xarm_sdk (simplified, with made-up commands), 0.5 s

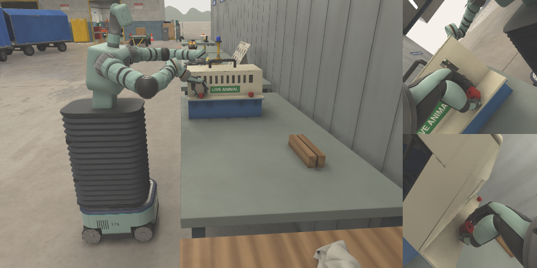R 531 -166 146, 23 2 -97, 97 9 23, 22, tips 12 22 104, 17 57 105, 3 56 105. L 533 171 145, -2 -24 -97, 12 96 -24, 21, tips 13 -22 104, 19 -56 106, 3 -55 105. Base. Camera 460 -1630 507, 4 93 -37, 100 -5 -2
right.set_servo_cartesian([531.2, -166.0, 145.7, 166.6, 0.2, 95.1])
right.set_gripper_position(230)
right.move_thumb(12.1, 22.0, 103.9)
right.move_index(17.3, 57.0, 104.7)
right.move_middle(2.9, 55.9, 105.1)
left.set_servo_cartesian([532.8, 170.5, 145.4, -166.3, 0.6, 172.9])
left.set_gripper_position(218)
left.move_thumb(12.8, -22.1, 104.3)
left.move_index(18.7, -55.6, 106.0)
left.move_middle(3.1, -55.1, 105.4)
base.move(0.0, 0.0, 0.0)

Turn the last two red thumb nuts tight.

right.set_servo_cartesian([531.6, -165.7, 146.1, 166.2, 0.2, 100.3])
right.set_gripper_position(256)
right.move_thumb(12.1, 20.4, 103.9)
right.move_index(17.4, 58.7, 104.7)
right.move_middle(2.7, 57.5, 105.2)
left.set_servo_cartesian([533.3, 171.6, 145.4, -166.1, 0.5, 178.3])
left.set_gripper_position(242)
left.move_thumb(12.6, -20.7, 104.3)
left.move_index(18.7, -57.1, 106.0)
left.move_middle(2.9, -56.5, 105.6)
